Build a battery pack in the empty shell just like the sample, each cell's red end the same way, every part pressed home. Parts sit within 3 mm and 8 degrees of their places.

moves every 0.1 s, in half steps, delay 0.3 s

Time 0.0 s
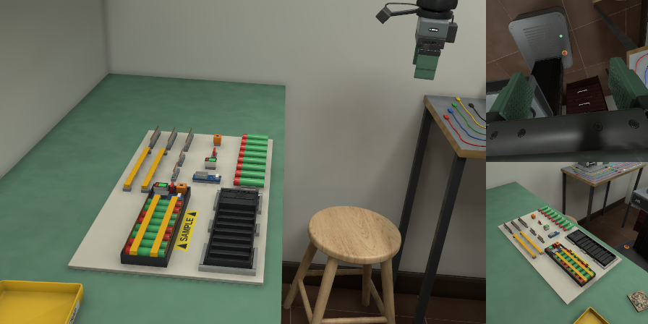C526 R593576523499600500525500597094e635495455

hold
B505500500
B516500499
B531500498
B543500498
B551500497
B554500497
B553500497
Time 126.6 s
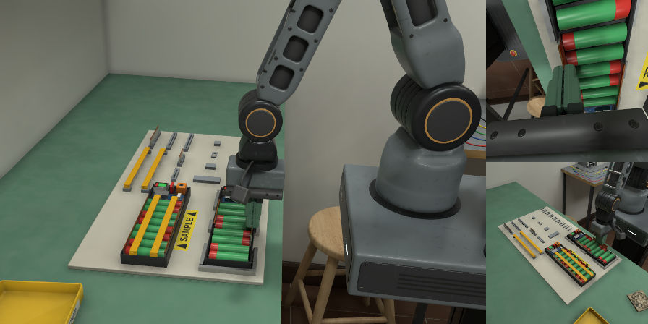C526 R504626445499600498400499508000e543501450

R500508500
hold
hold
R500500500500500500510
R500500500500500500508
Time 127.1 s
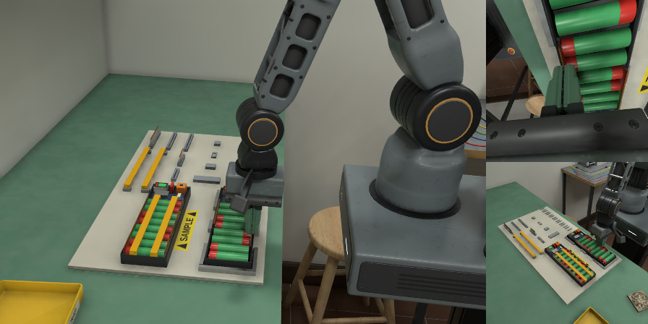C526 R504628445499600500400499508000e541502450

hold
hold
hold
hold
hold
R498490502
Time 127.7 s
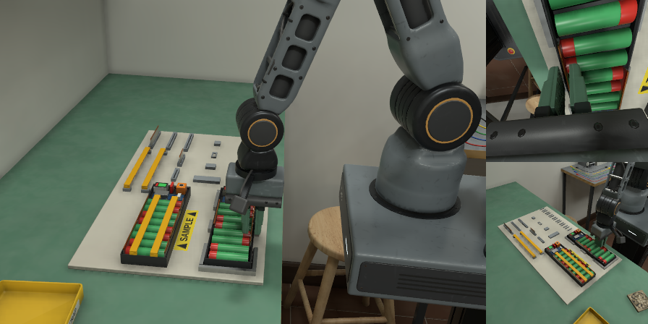C526 R504628445499600500400499508007e541502450

R495474507500500500513
R484466527
R469472555
R454484577
R450496586
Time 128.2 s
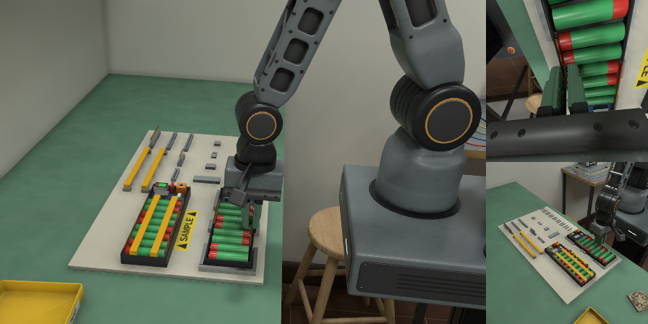C526 R503625447499600500400499508007e543501450

R448500590
R447500592
R447502592
R448502590
R448502590
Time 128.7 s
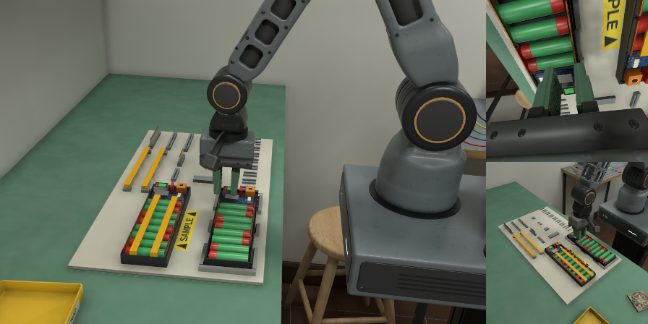C526 R489621471499600499400499508020e539503462

R447502592
R447502592
R447500592
R447500592
R447502592
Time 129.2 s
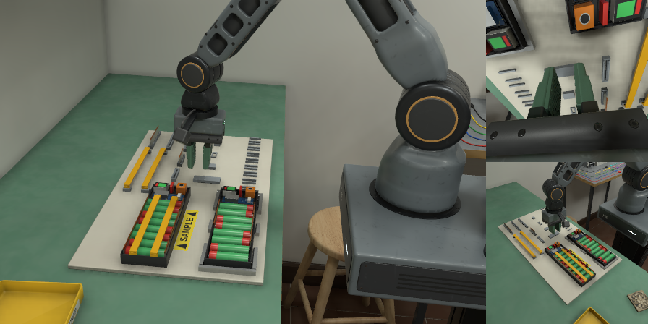C526 R474621497499600499400499508020e530512474

R448502590
R446502589
R446502589
R448502590502500498500
R450502586
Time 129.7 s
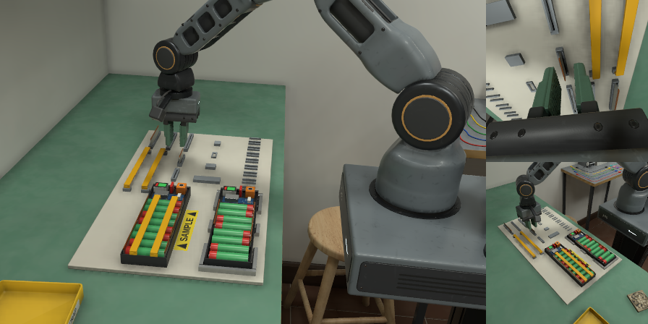C526 R461621520499600499400499508020e523522484

R452506580
R464512560
R479520535
R491516515
R497508505
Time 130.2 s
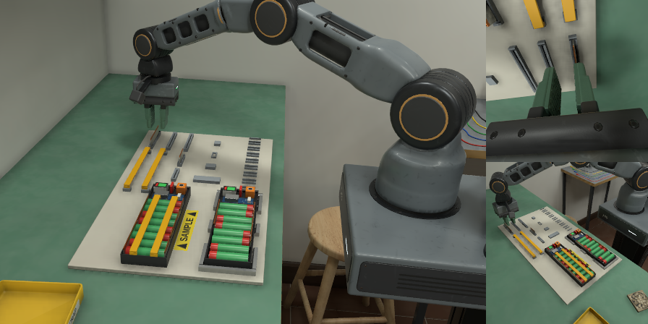C526 R447623544500600500400500508020e514550497

hold
hold
R500502498500500500490
R500508498
R498516500
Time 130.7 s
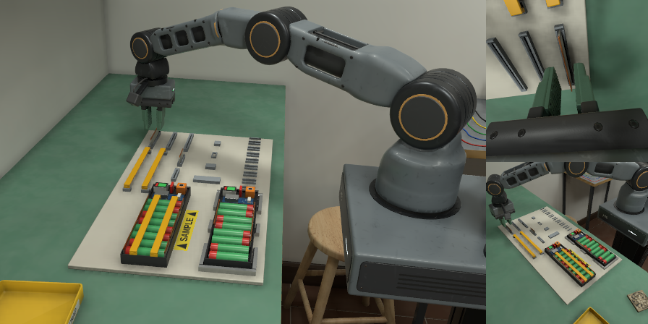C526 R446625546500600500400500508020e514555498

R498518500
R500514500500500502500
R502508500
hold
hold
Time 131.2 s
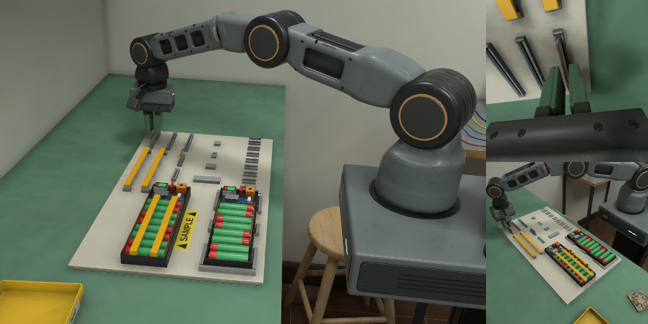C526 R446628546499600500400499508010e513557498

R500500498500500500490
hold
hold
hold
hold
hold
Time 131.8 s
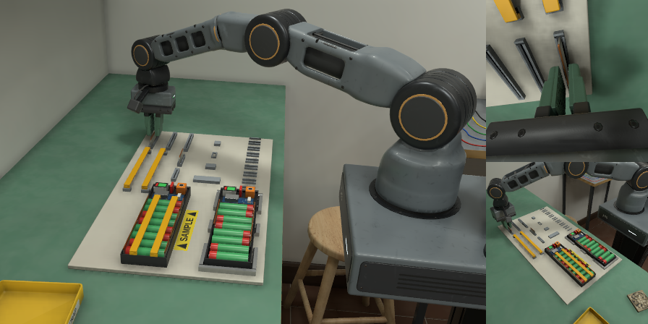C526 R446629546499600500400499508001e513557498

R500480500
R501460494
R511450467
R522454439
R531468416
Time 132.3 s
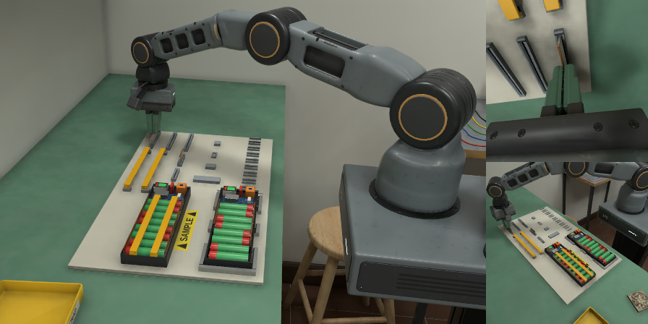C526 R446624545499600500400499508000e514553498

R535488403500500498500
R536498399502500498500
R538500400
R538500400
R538500400500500498500
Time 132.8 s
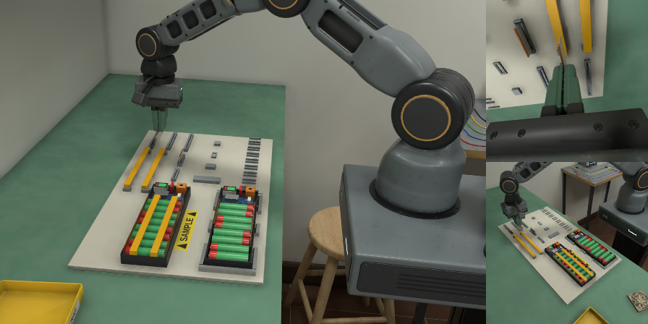C526 R454618523499600501400499508000e520527485

R536500399
R536500399500500500500
R536500399502500500500
R536500399
R536500401500500498500
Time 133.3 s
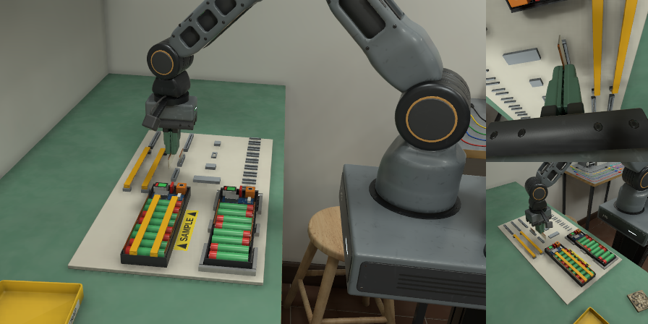C526 R464618497499600503400499508000e525516474

R536500401500500498500
R536500399
R536500399500500500500
R536500401502500500500
R536500401
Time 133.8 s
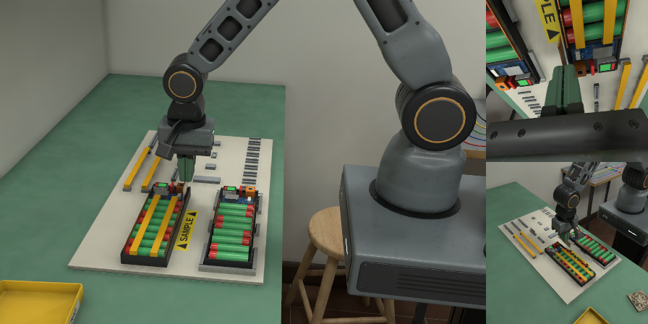C526 R475618466500600505400499508000e533507458

R533502407
R528506418
R519514443500500498500
R510518469
R502512488
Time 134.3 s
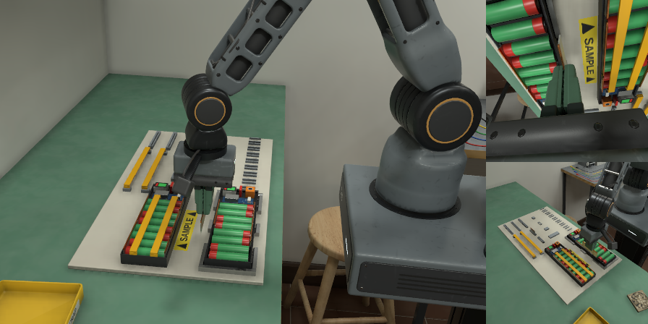C526 R485619440499600506400499508000e538504447

hold
hold
R498502500
hold
hold
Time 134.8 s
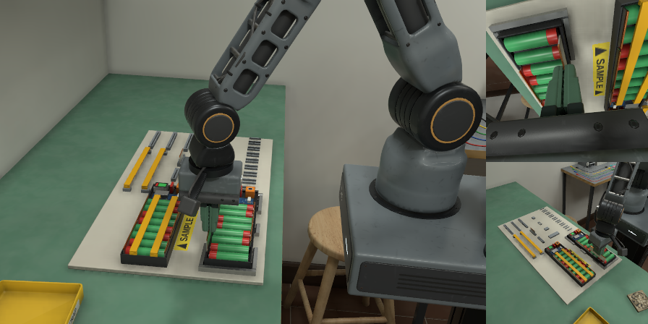C526 R486621436500600506400500508000e537505445

R500504500
R500508500500500502500
R500510500
R500510500
R500510500
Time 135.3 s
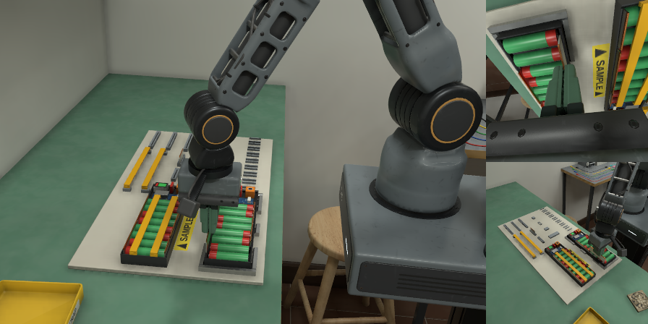C526 R486622436500600506400499508000e536505445

R500508498
R500506498498500500500
R498506498496500499500
R498504502494500501500
R500508502494500501500
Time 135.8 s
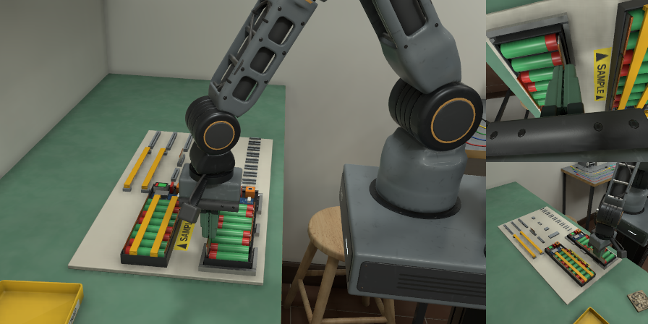C526 R486624435500600505400499508000e535506444

R500510502494500501500
R500510502
R500510502
R500510500
R500508500
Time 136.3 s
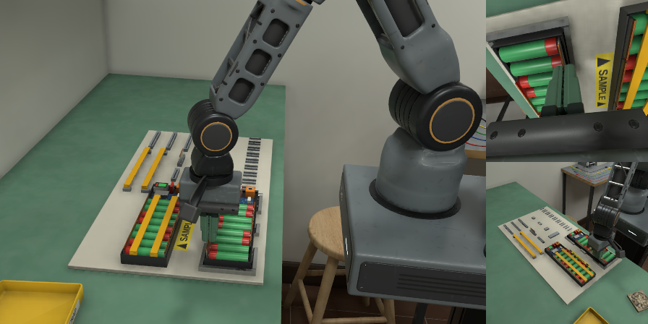C526 R486627436499600500400499508000e533507445

hold
R500502500
hold
hold
R500500500500500500510
R500500500500500500508
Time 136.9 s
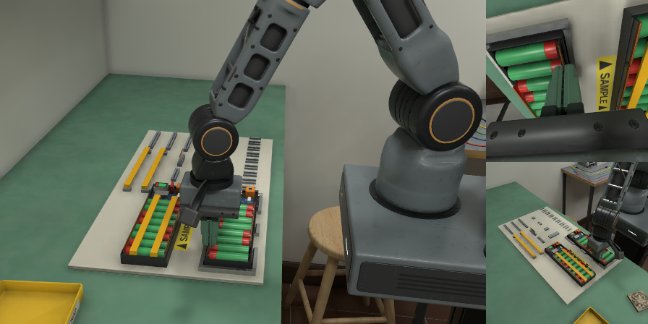C526 R486628436499600500400499508000e532508445

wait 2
R500498502
R499482506
R495466517500500500513
R488470549
R480480580
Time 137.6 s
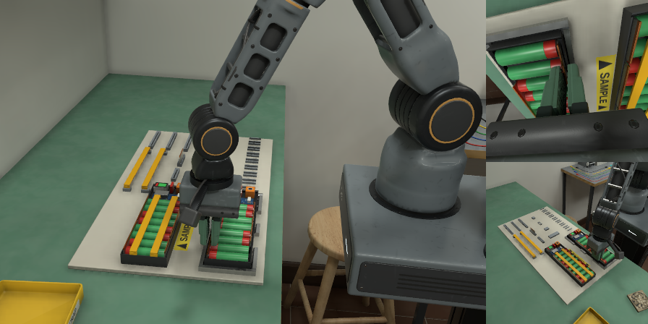C526 R486627436499600500400499508007e533507445

R475490597
R474496603
R473500605500500500500
R473502607
R471502606
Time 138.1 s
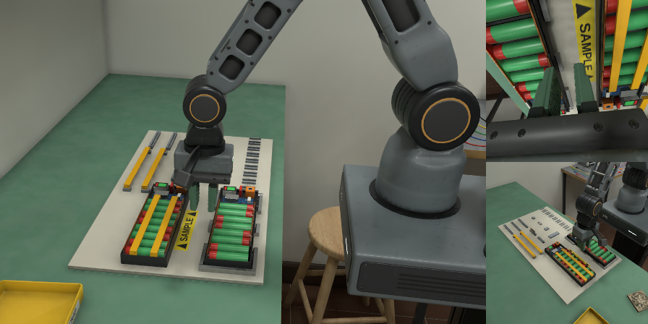C526 R481621458499600500400499508020e534506456

R471500606
R473500607
R473502607
R473502607
R473502605
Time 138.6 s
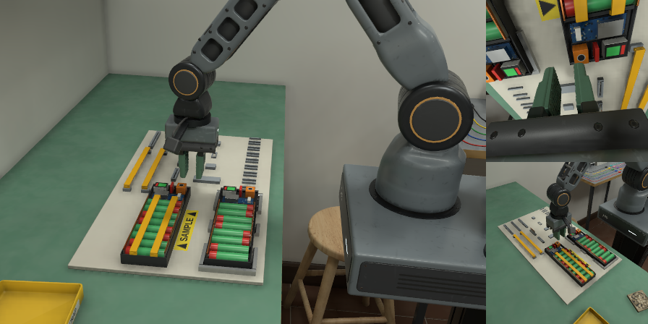C526 R474621484499600499400499508020e530509467

R474504601
R476506589
R482514562
R489520533
R496514511
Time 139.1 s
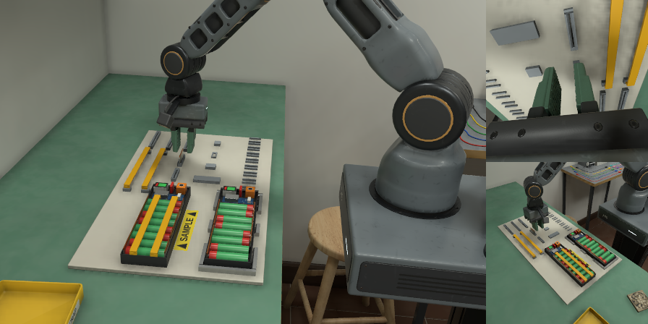C526 R467622513499600499400499507020e526518480

hold
hold
R500508500500500500490
R500516500
R500518500
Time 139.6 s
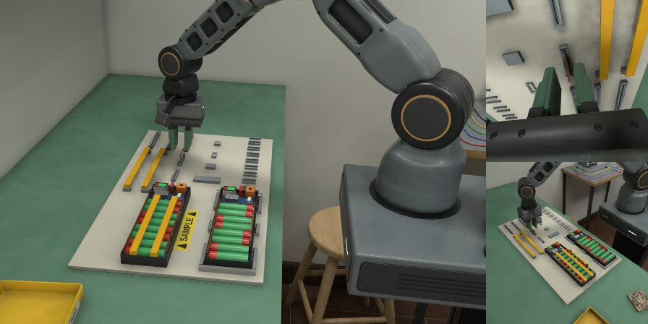C526 R465625519499600500400499508020e523523485

R500514500
R500508500
hold
hold
R500500500500500500490
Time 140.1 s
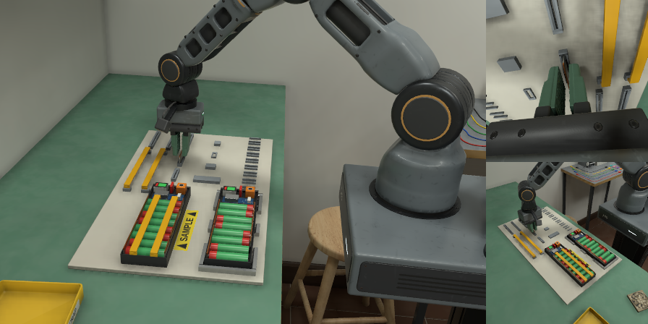C526 R465629519499600500400499508010e522525486

hold
hold
hold
hold
hold
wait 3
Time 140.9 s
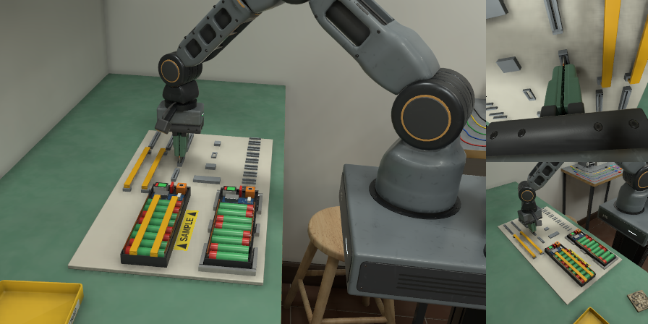C526 R465629519499600500400499508001e522525486

hold
R500482500
R503462495
R512450472502500500500
R521452447
R531470427502500498500
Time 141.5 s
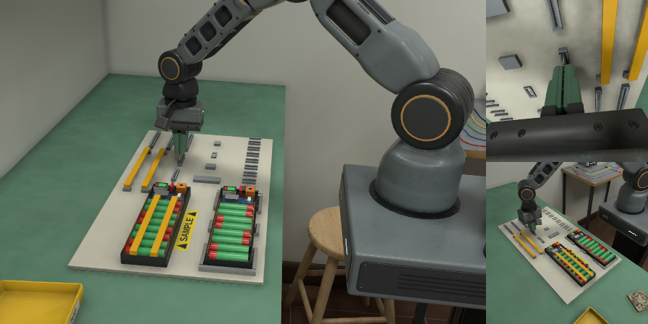C526 R465625519499600500400499508000e523523485

R537490414502500498500
R541498408504500499500
R541498406
R541500406502500500500
R539500406504500501500
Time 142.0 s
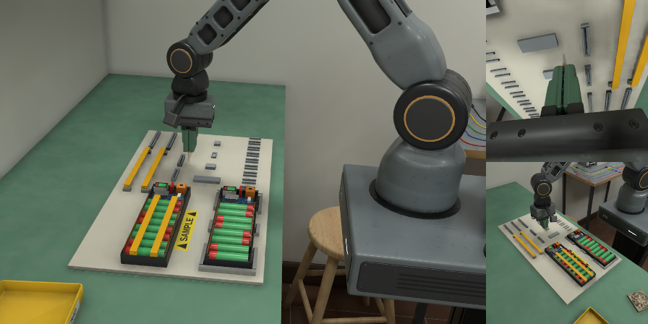C526 R474618498500600503400499508000e531510473

R539500406504500499500
R541500408502500498500
R541500408502500498500
R539500408502500498500
R539500408502500498500
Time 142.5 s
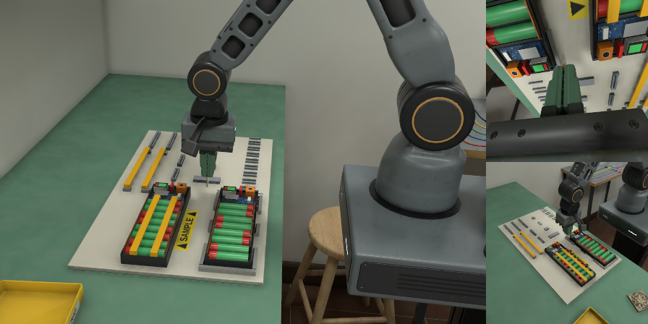C526 R485618472500600507400499508000e539503460

R539500408502500498500
R539500406502500500500
R539500408502500500500
R535504413502500498500
R531508425
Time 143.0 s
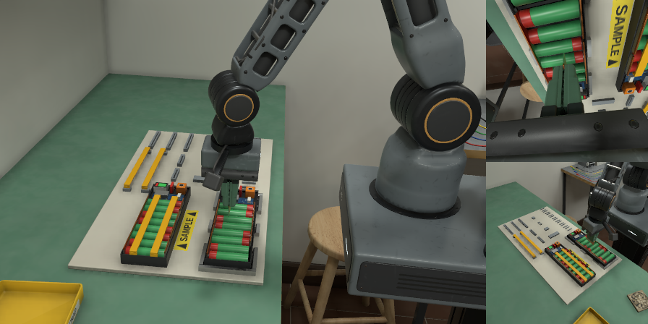C526 R496618446500599510400499508000e546500449

R520514449
R509518473500500500500
R502514490
hold
R500500500
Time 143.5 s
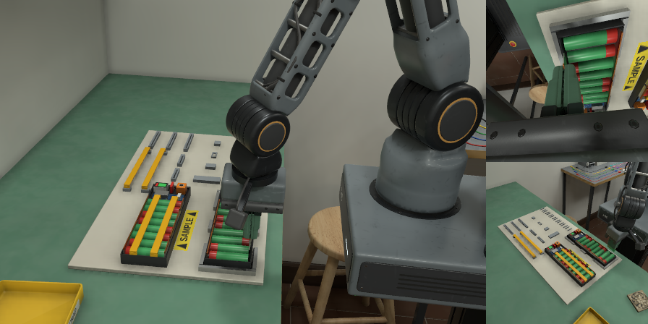C526 R503620429500599512400499508000e547500442

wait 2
R500504500
R500510500
R498512500
R498510500
R498508500
